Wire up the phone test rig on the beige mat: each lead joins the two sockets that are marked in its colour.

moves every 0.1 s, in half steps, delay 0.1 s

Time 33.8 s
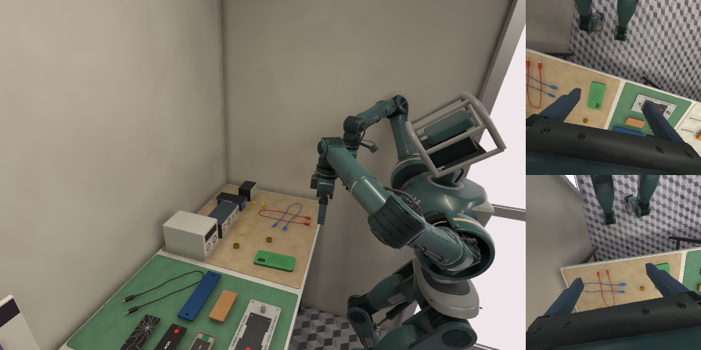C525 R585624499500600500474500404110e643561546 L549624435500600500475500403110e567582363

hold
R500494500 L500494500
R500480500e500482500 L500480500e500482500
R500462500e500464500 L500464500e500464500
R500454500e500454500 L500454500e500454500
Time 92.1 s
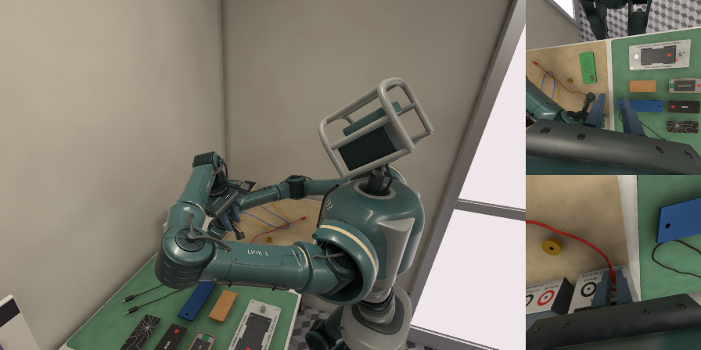C525 R456687464468594511467500406011e538634497 L480628422529595511445526420028e467586342

hold
hold
R493498502
R503498499499500504500
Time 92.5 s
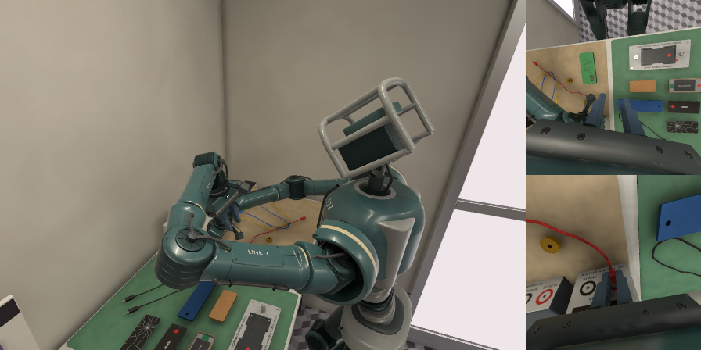C525 R455687464468594512467500406011e537634497 L480628422529595511445526420028e467586342

R503498499499500502500
R503498499
hold
hold
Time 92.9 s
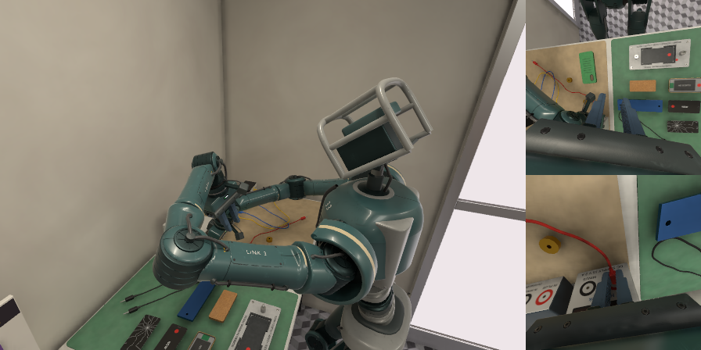C525 R455687464467594511467500406011e538635497 L480628422529595511445526420028e467586342

R503498499500500500516
hold
hold
hold
hold
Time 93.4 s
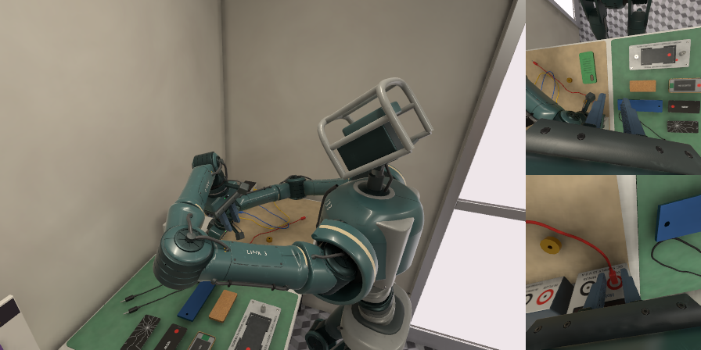C525 R456686464467594511467500406027e538634497 L480628422529595511445526420028e467586342

hold
R511480497
R526462498500504500500
R547458516500518500500e521482539
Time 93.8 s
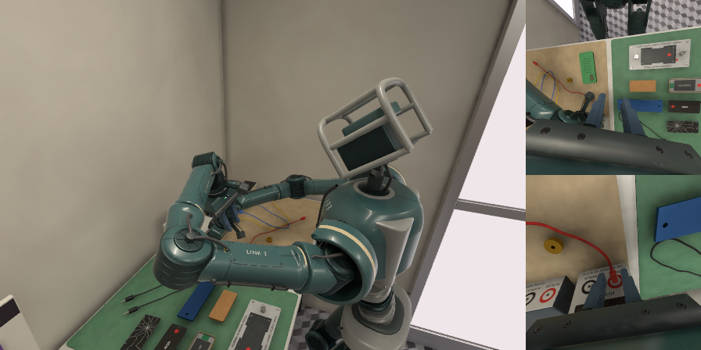C525 R458682464467594512466500406027e539633499 L480628422529595511445526420028e467586342

R566468537500536500500
R580478558501550498500
R587486567501556498500
R588490572501560498500
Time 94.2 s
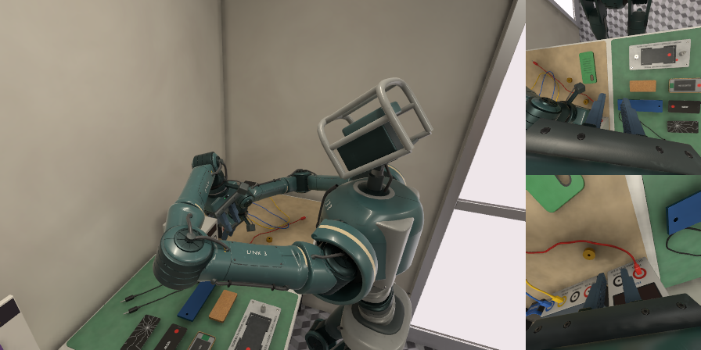C525 R474677474472594521438500421027e547633510 L480628422529595511445526420028e467586342

R590492572500560500500
R590494570498562499500e557506544
R590496570499562497500e558490547
R590496570501562498500e558466549
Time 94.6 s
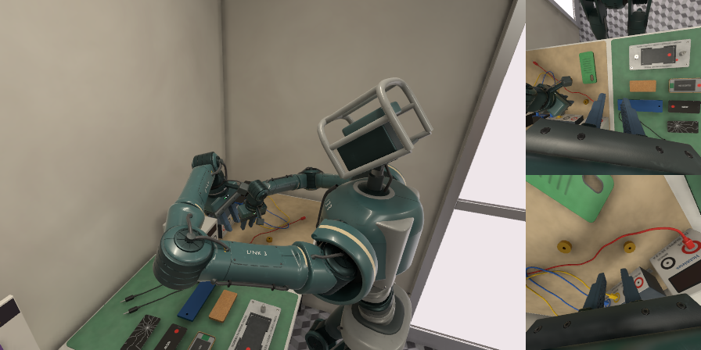C525 R493675489484594530411499455027e559633520 L480628422529595511445526420028e467586342

R591496568501560498500e561450550
R593498569501560498500e565452545
R592502567499560497500e571458541
R590504566499560497500e573474533
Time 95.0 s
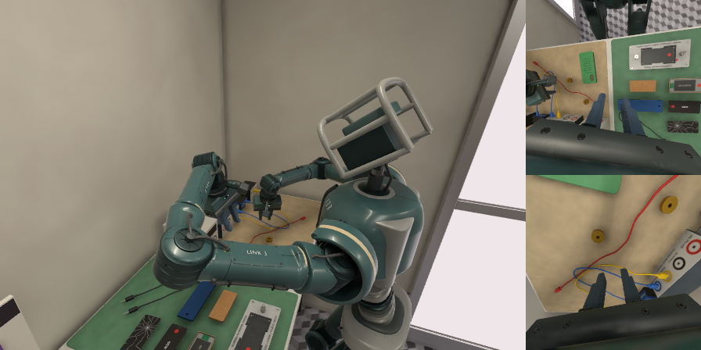C525 R512675504499594535400500498027e573624530 L480628422529595511445526420028e467586342

R590504566500560500500e580488527
R590504566500560500500
R590506564499560497500
R588508563499560497500
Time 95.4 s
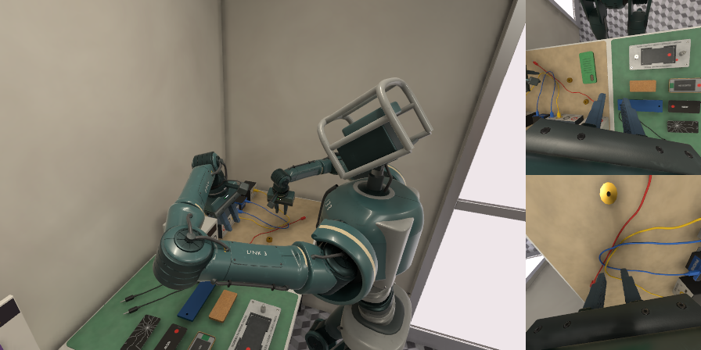C525 R531676517514594531409500541027e591622534 L480628422529595511445526420028e467586342

R585512560500558500500
R577520553500554500500
R565530545500548500500
R547534535501540498500
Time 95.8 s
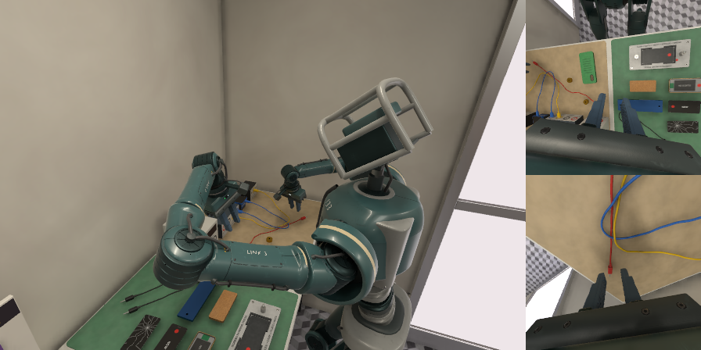C525 R547680529525594523432500573027e606622535 L480628422529595511445526420028e467586342

R534532524501530498500
R517520512500516500500
hold
hold
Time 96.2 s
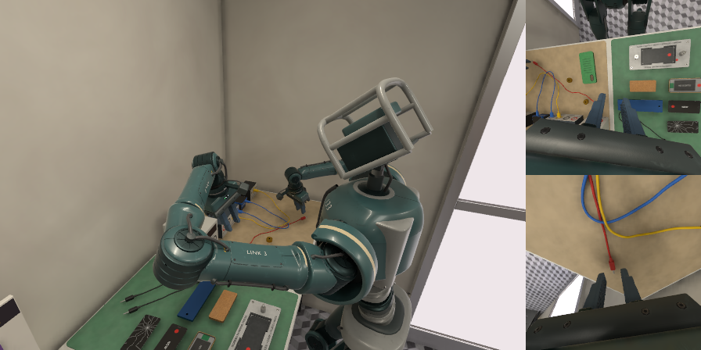C525 R552685532528594519443500582027e610623534 L480628422529595511445526420028e467586342

hold
R508516503500504500500
R513534506500508500500
R515542507500510500500
R513542504500508500500e503504499
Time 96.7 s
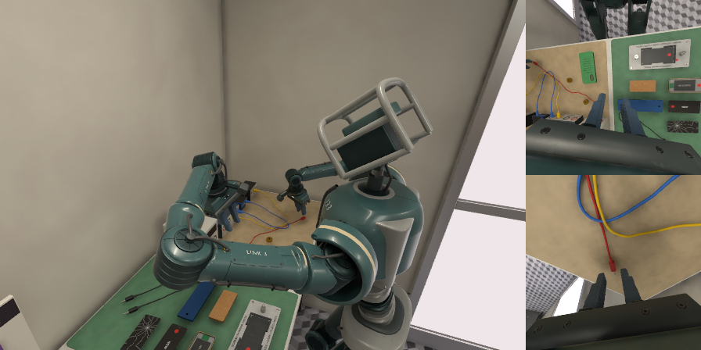C525 R554689533529594518446500584027e611624534 L480628422529595511445526420028e467586342

R508536503
R501530503
R500522500
R501516498
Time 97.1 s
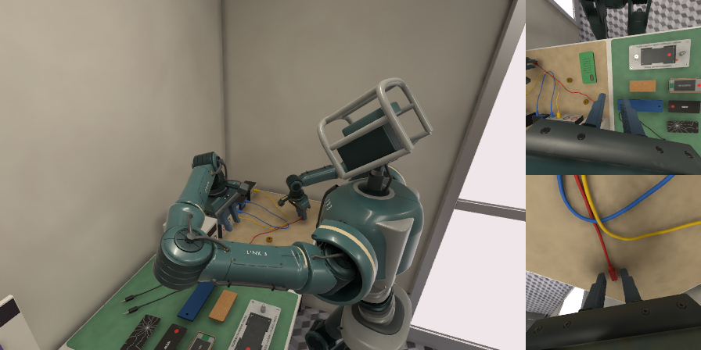C525 R555696533529594518448500585027e611626534 L480628422529595511445526420028e467586342

hold
R500506500
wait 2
R500504500
R500502500500500500473
R500500500
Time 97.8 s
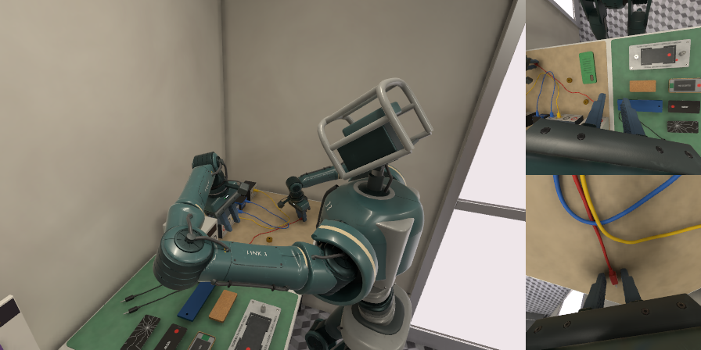C525 R555697533529594518448500585026e611626534 L480628422529595511445526420028e467586342

hold
hold
hold
hold
hold
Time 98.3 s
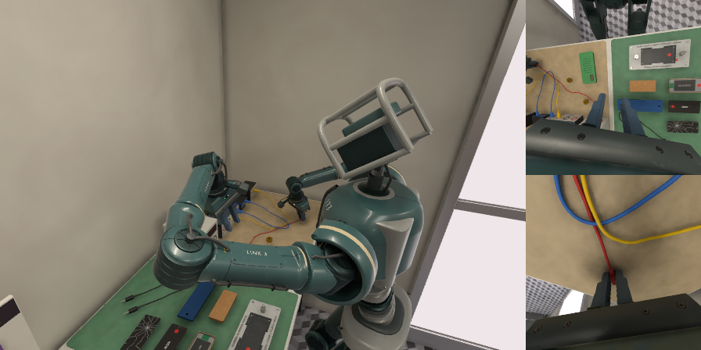C525 R555697533529594518448500585011e611626534 L480628422529595511445526420028e467586342

hold
R500478500
R499454497500496500500
R489438484500480500500
R481440468500462500500
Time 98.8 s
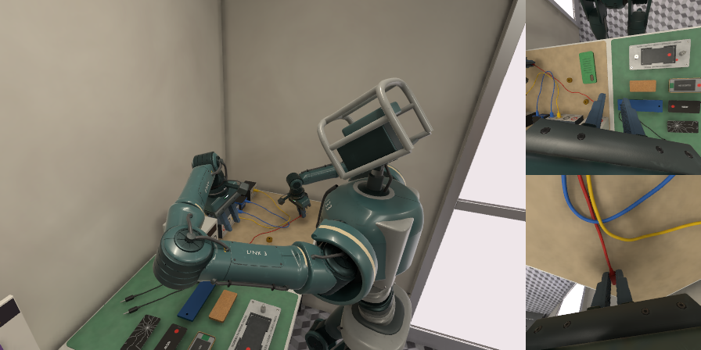C525 R554689532528594519443500582011e612623534 L480628422529595511445526420028e467586342

R470456456500446500500
R464474450500436500500
R461484445501432498500e469500504
R459488446500432500500e463496502
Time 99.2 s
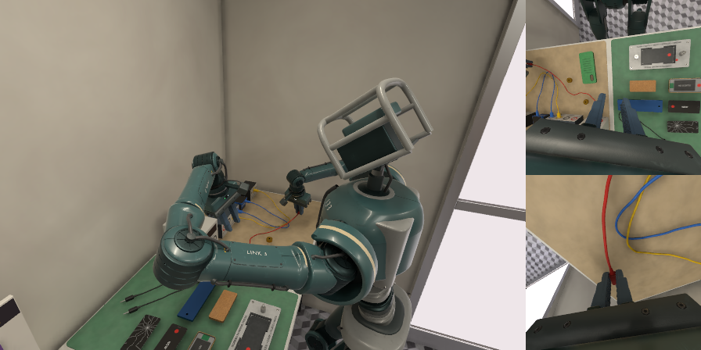C525 R547682522517594530413500550011e607623535 L480628422529595511445526420028e467586342

R450490447500432500500
R441492449500430500500
R430492451500430500500
R422492455499432502500
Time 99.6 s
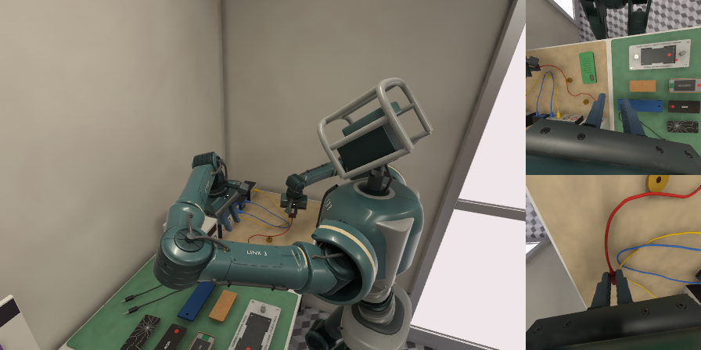C525 R537680512503594534400500507011e600623535 L480628422529595511445526420028e467586342

R411494458499432502500
R401494461500432500500e433494492
R394494464500434500500
R392494470499438502500
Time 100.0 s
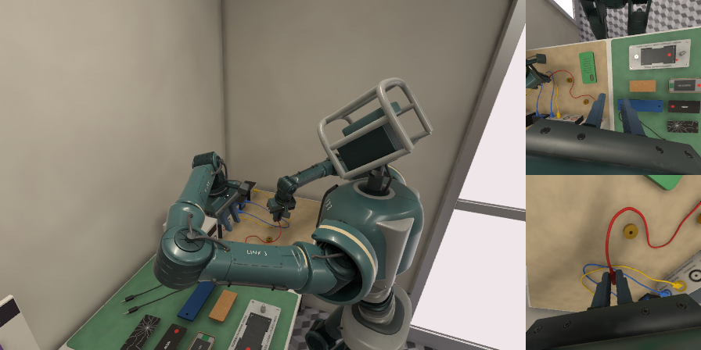C525 R515679503485594530411500454011e582623533 L480628422529595511445526420028e467586342

R390496470499438502500
R391498472499438502500
R396502471499442502500
R405510476499446502500e447498476
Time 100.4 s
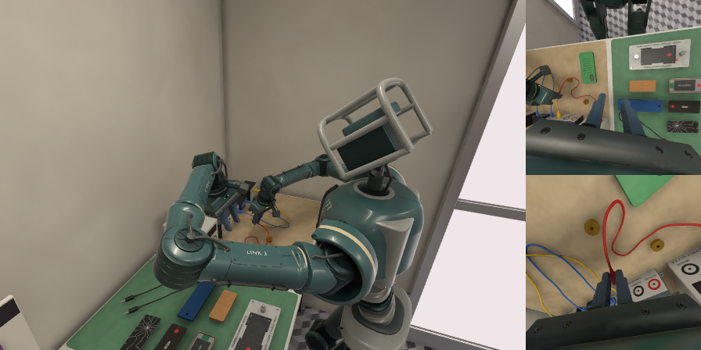C525 R492679496473594520440500420011e569623528 L480628422529595511445526420028e467586342

R418520481499456502500
R434530489501466503500
R452534492499476502500
R466532495500482500500
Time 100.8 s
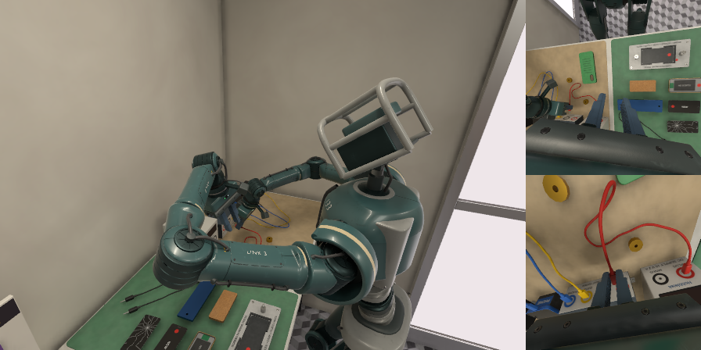C525 R477684493468594512463500407011e560625523 L480628422529595511445526420028e467586342

R480520497
hold
hold
hold
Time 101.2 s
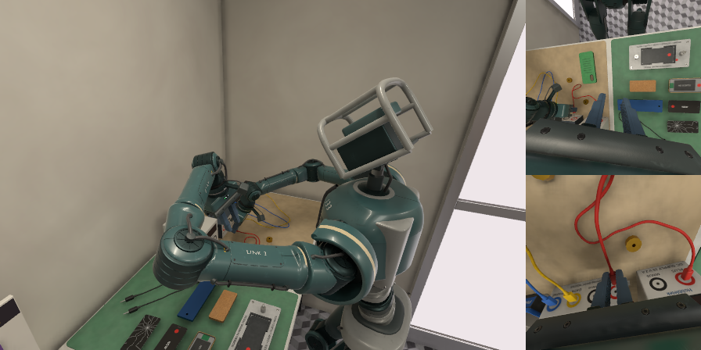C525 R475686493467594511467500406011e559626522 L480628422529595511445526420028e467586342

R502500501
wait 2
R493500508
R484502516
R483502513
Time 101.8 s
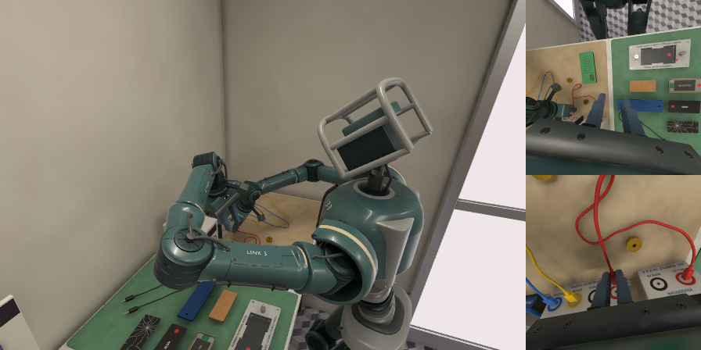C525 R475686494468594511467500406011e559626522 L480628422529595511445526420028e467586342

R485500508
R486500504
R486500504
R485500506
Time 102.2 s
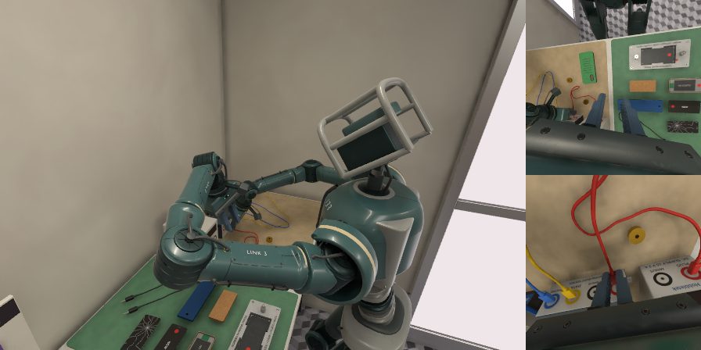C525 R471687496468594511467500406011e556626520 L480628422529595511445526420028e467586342

R485498506
R483500507501500503500
R478500508501500504500
R478500509503500505500
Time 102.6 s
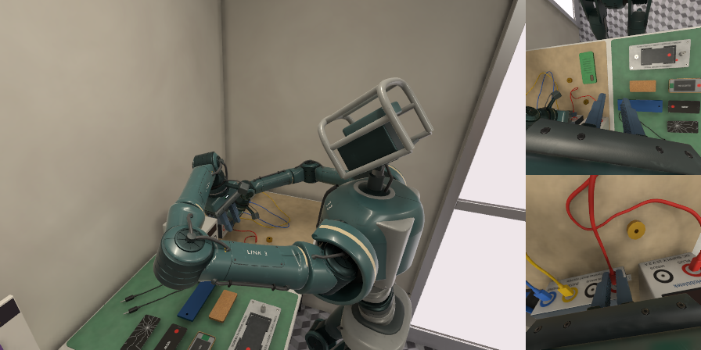C525 R469687496468594511467500406011e555626519 L480628422529595511445526420028e467586342

R473500510502500507500
hold
hold
hold
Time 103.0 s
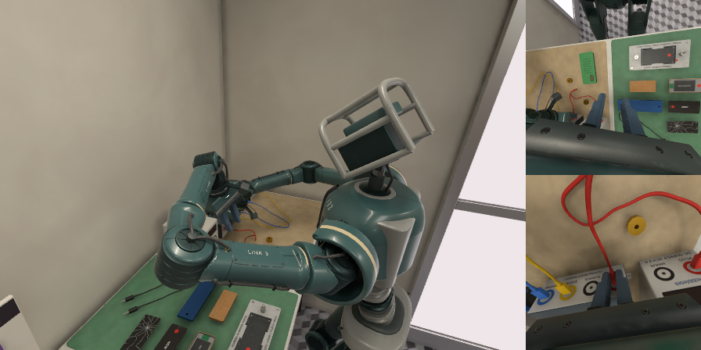C525 R468687497468594511467500405011e554627518 L481628422529595511445526420028e467586342

R492500504501502504500
R502498501499500502500
R504498499
hold
hold
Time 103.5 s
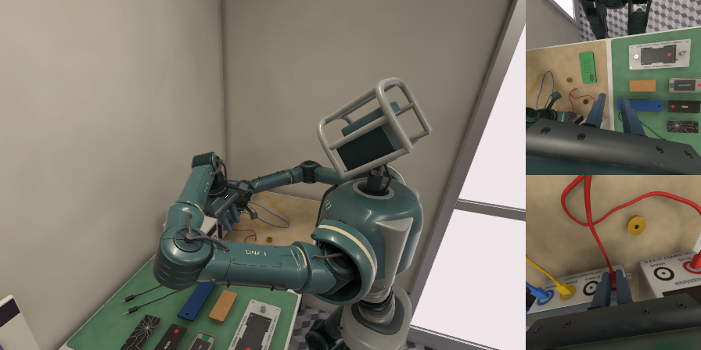C525 R468687497467594511468500405011e555627519 L480628422529595511445526420028e467586342

hold
R504498499500500500516
Re499492502
hold
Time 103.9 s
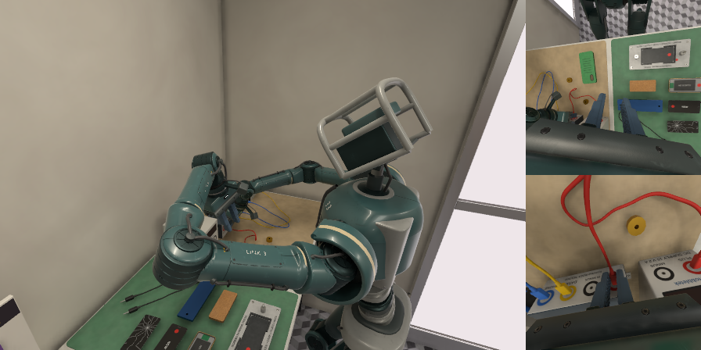C525 R468687497467594511467500405021e555626519 L480628422529595511445526420028e467586342

R500500500
hold
hold
hold
R509482497 L480516497501490504500
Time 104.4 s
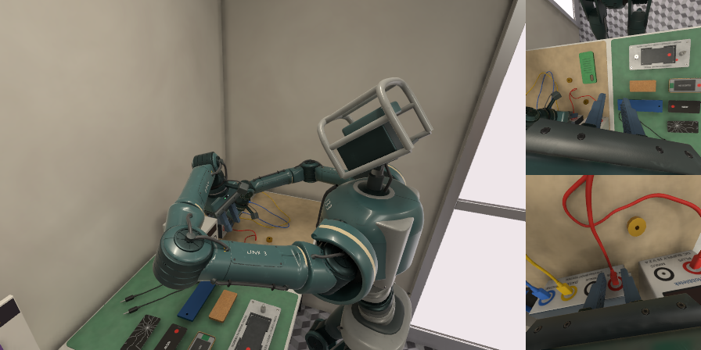C525 R468687497467594511467500405027e555626519 L480628422529595511445526420028e467586342

R522462499500502500500 L456534494501480511500
R539452517500508500500 L432550488501468517500
R551454538500514500500 L417560485501462522500e506516470
R558460560500518500500 L409568482499458523500
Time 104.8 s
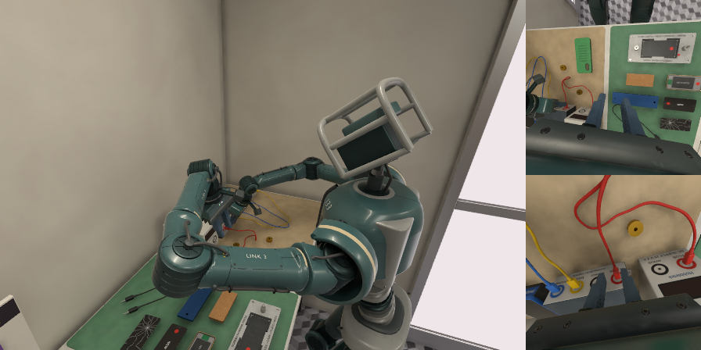C525 R474679499467594512464500407027e562622524 L469636420518597516458522412028e467590337

R560466573501520498500 L407568482497458522500
R563472578501522498500e565476532 L408568480497458522500
R563472578501522498500 L406568479494458523500e496516499
R564470578500522500500 L406568479492458523500e492510510
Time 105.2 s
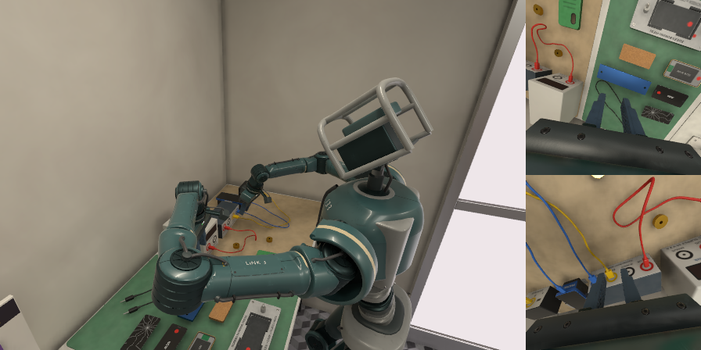C525 R487672514470594518450500413027e576617531 L450651416497599515483515402028e467594334

R563470578500522500500 L408568480490460522500
R563472576501522498500 L408570478489460521500
R561470575499522497500 L408568478489460521500
R561472575498522499500 L411566477487460519500
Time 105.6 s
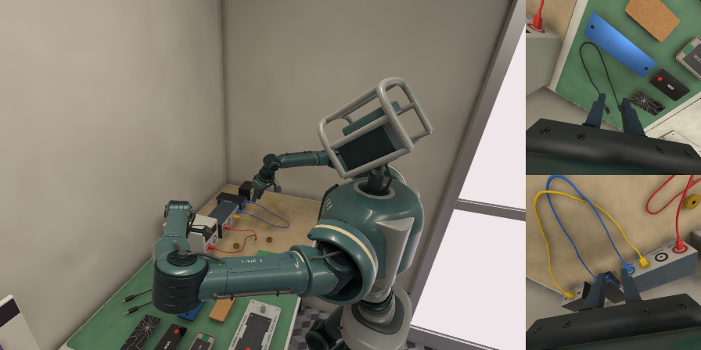C525 R500666530473594522437500422027e590614535 L430665411479598504512506401028e464597340

R558472572500522500500 L413566475486460516500
R549478556501516498500 L422562480489460513500
R533484541501512498500 L434558484493462508500
R516492522 L448548487496466505500
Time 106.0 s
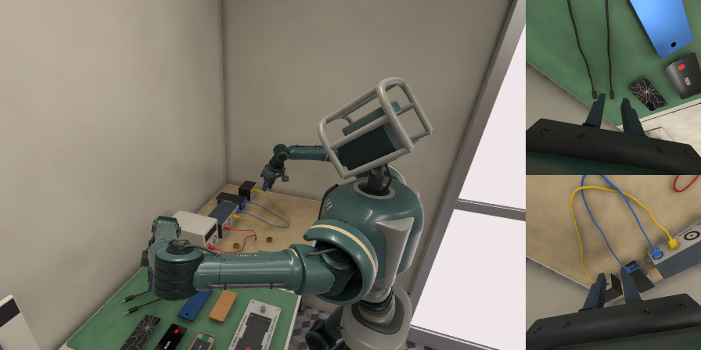C525 R511661543477594525428500431027e598613536 L415677406470595489536501407028e462601348

R506498508 L461538489497472501500
L479522495499484502500
hold
hold
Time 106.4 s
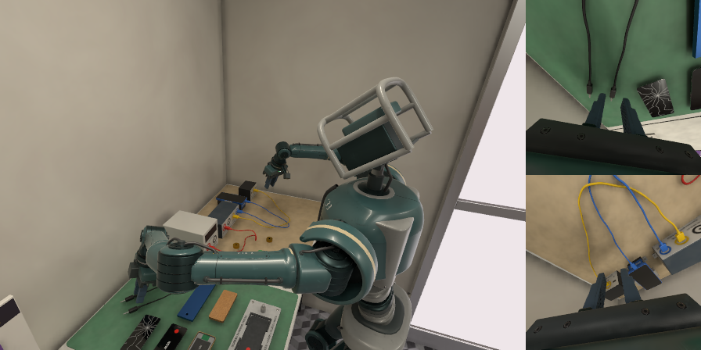C525 R513660546478594525426501433027e600613536 L406686403471594481554500416028e460606356

L502498501500500500500
hold
hold
L489516494500498500500
L479532487
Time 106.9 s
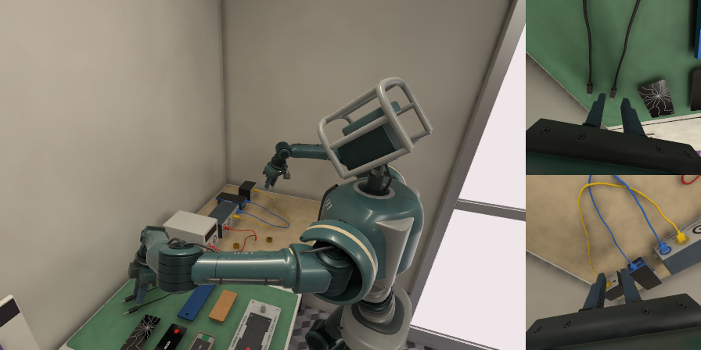C525 R513660546478594526426501433027e600613536 L406686403471594481554500416028e460607356

L476540484500498500500
L480540485500496500500
L488538492
L495532496
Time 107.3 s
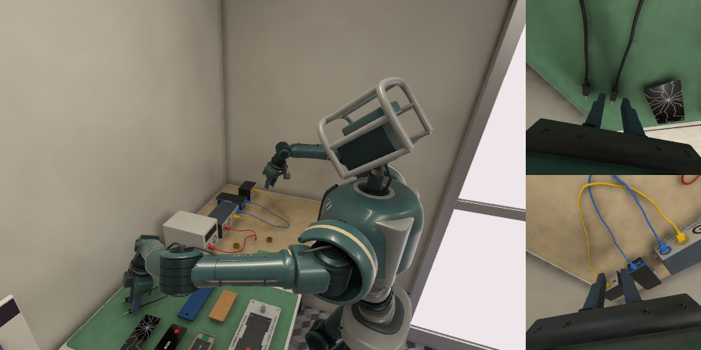C525 R513660545478594526426501433027e600613536 L402694400472594480556500417028e460612358

L498524499e499508510
L500520500e499506510
Le501504504
L501520498501500498497
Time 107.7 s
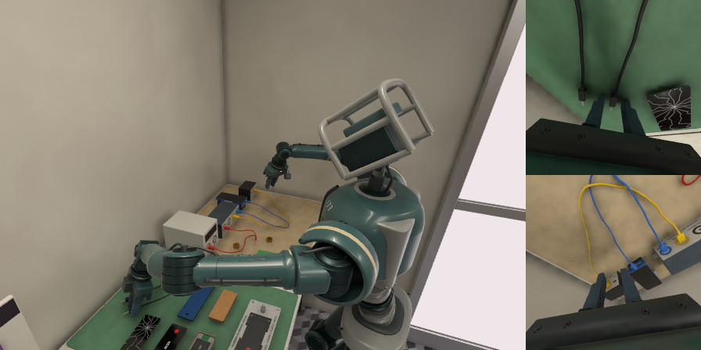C525 R513660546478594526426500433027e600613536 L401696400471594480557500417029e460612360

hold
hold
L498520499
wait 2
L498508499
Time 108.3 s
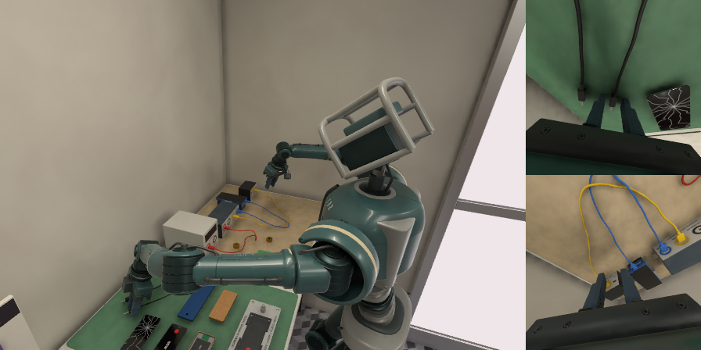C525 R513660545477594526426500433027e600613536 L401696400472594480557499418027e460612360

L500496500
L504494506
L511494510
L509500509
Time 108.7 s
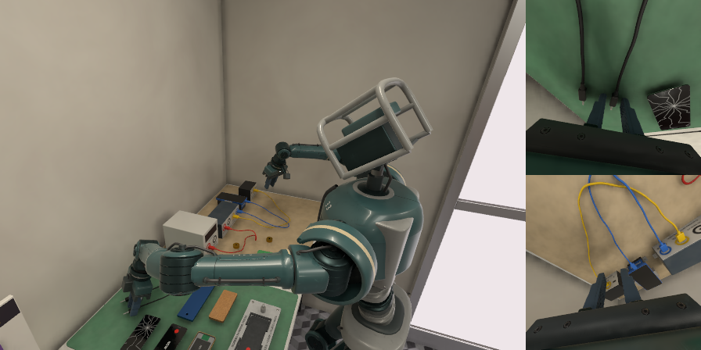C525 R513660546478594526426501433027e600613536 L401696400472594480557499418026e460611359

L503506503
hold
hold
L500502500500500500474
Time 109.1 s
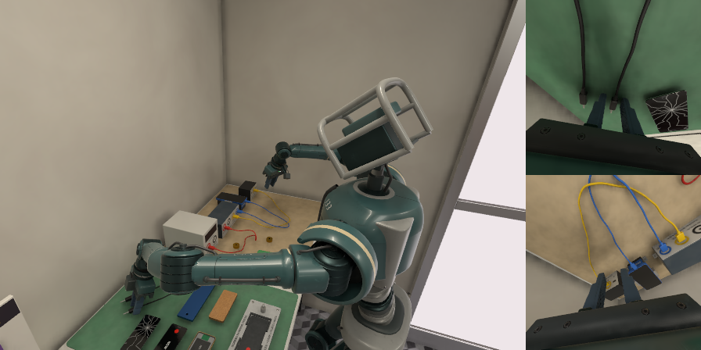C525 R513660546478594526426501433027e600613536 L403696402472594480556500417026e460611360

hold
hold
hold
hold
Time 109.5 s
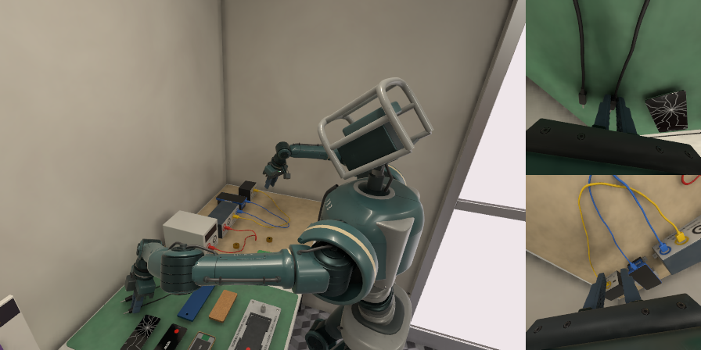C525 R513660546478594526426501433027e600613536 L403696402472594480556499417011e460612360

hold
L503476503499502504500
L506448506497506508500
L511418510494508511500
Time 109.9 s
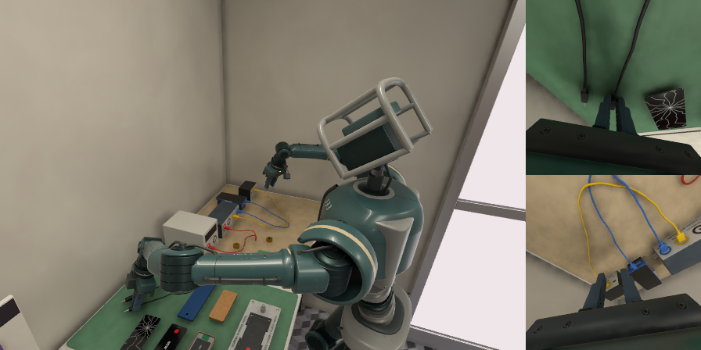C525 R513660546478594526426501433027e600613536 L403691402469593480555500416011e460608358

L518402515492508512500
L525394521491510514500
L529398527490510516500
L537404534490512516500
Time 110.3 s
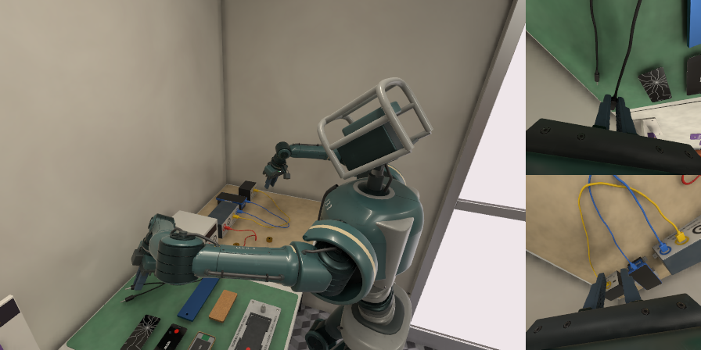C525 R513660546478594526426501433027e600613536 L407673406460589478550501413011e461600355

L544408540491514514500e511448512
L547412543493514515500e513446517
L549414544493514515500
L549414544493514515500
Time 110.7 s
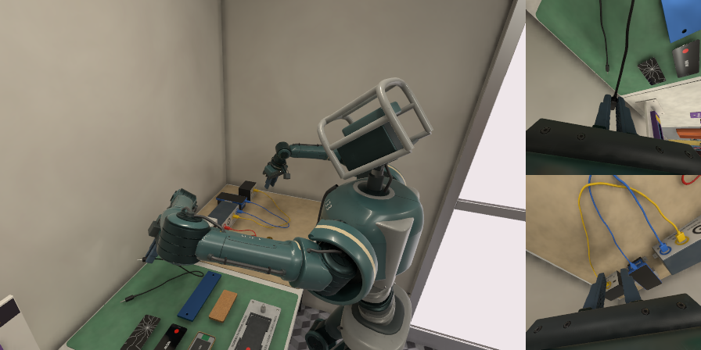C525 R513660546478594526426501433027e600613536 L418651415446581477539500408011e464586358

L545412542494516513500
L539408541496516513500
L532404536496518513500
L522400528496518513500
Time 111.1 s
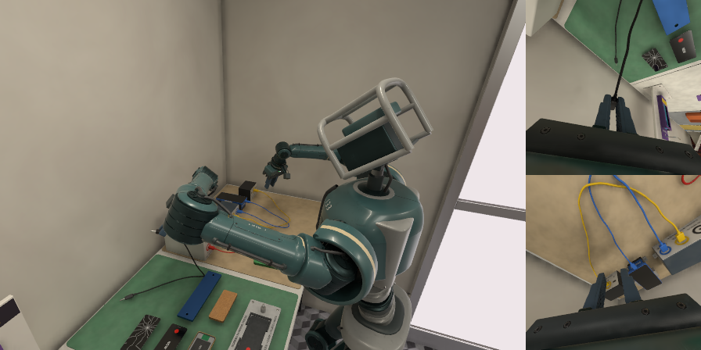C525 R513660546478594526426501433027e600613536 L426631424436575481528500404011e468577361

L515396524496518511500
L512394521498518512500
L509394518499518510500e526458492
L507392517499518510500e528458492
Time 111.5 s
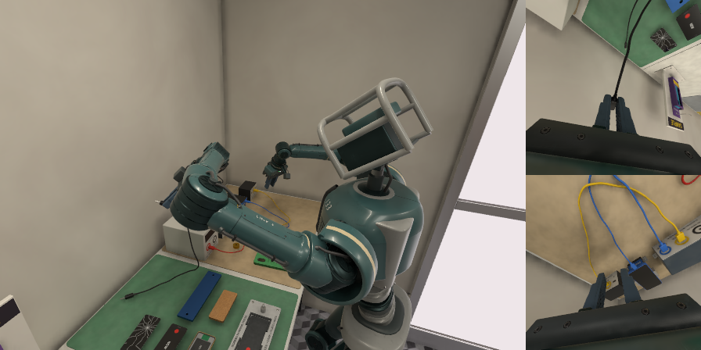C525 R513660546478594526426501433027e600613536 L429612428429569488516500401011e471571360

L506390515499518510500
L504390512499516510500
L503390509499516508500
L510396508499518508500
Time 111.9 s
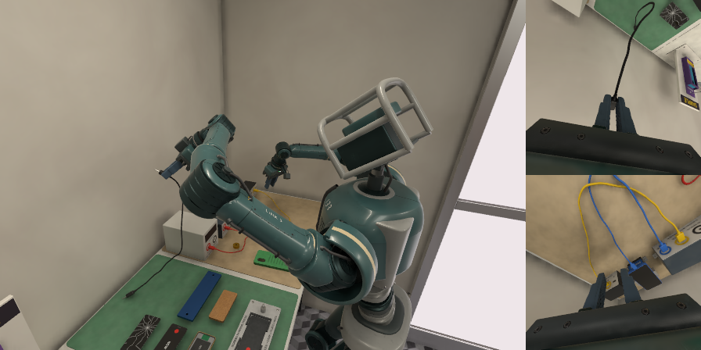C525 R513660546478594526426501433027e600613536 L430586431423564498502500400011e478561358

L516400508500518506500
L525410508500516506500
L532418511500514506500
L540428513501514504500
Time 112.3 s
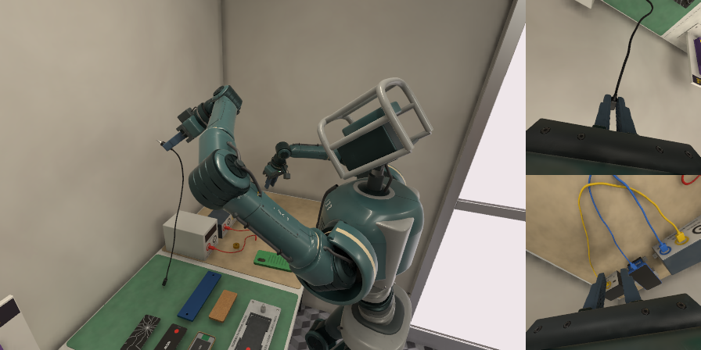C525 R513660546478594526426501433027e600613536 L435566433421560508490499401011e483556358

L545436517501514504500e528474505
L554448522501512503500
L559458526501512503500
L562470529501512503500
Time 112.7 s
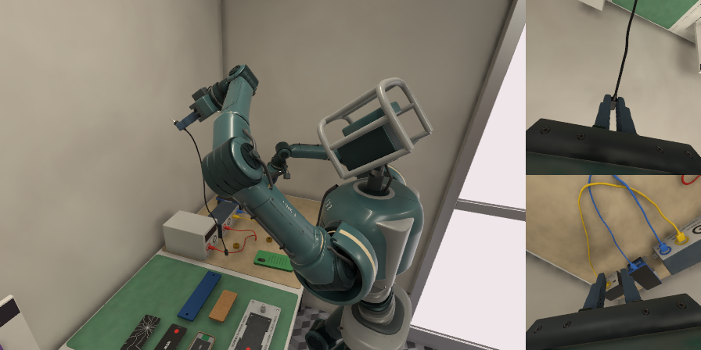C525 R513660545478594526426501433027e600613536 L445556437421559515482500402011e487552359

L561478531501510503500
L565488532500508500500
L565494532500508500500
L563502532500508500500
